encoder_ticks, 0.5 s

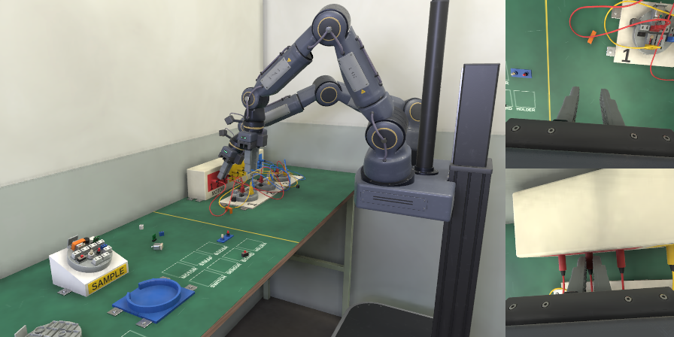R joints -40 86 -33 41 16 39 28, 674 155 80, 42 18 -89, 0 -98 -20, 9. L joints 5 24 -6 104 -23 46 4, 458 306 172, 9 0 -100, -1 -100 0, 30. Torso joints 536. Base. Camera -166 1399 483, 48 -84 -24, -87 -49 -1
1597,3029,1676,2518,2233,2493,2371,9,2109,2323,1981,3228,1785,2567,2088,30,536,0,0,2048

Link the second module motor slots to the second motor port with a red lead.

1579,3013,1674,2571,2232,2442,2374,0,2108,2321,1981,3230,1785,2567,2089,30,536,1,0,2048
